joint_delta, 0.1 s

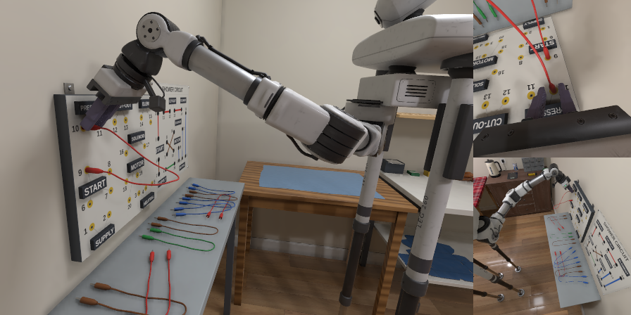R joints -60 94 64 73 -82 -76 -5, 914 234 1171, 65 -8 -76, 13 99 1, 26. Torso joints 660. Base. Camera 618 771 1247, 0 -97 -24, -100 -1 6

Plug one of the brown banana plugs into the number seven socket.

R493504494508495492498500 B500500500
